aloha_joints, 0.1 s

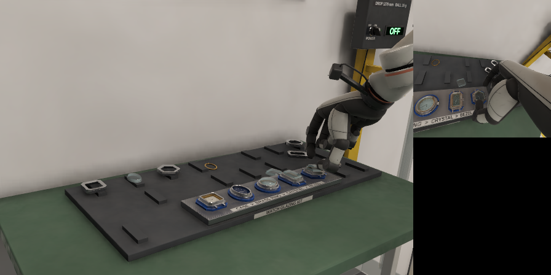R joints -33 12 132 -98 18 134, 532 275 47, 5 27 -96, 98 -18 0, 29, tips 23 31 156, 24 101 157, 9 63 95, -14 60 83, -31 57 76. Torso joints 522. Base. Camera -233 758 370, 91 -28 -30, -28 -96 5
[-0.577, 0.210, 2.299, -1.719, 0.306, 2.333, 0.21, 0.023, 0.031, 0.156, 0.024, 0.101, 0.157, 0.009, 0.063, 0.095, -0.014, 0.060, 0.083, -0.031, 0.057, 0.076, 0.522, 0.000, 0.000, 0.000]

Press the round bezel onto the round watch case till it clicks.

[-0.559, 0.261, 2.192, -1.444, 0.382, 2.035, 0.21, 0.023, 0.033, 0.155, 0.023, 0.100, 0.157, 0.009, 0.063, 0.103, -0.014, 0.058, 0.091, -0.031, 0.057, 0.081, 0.522, 0.000, 0.000, 0.000]
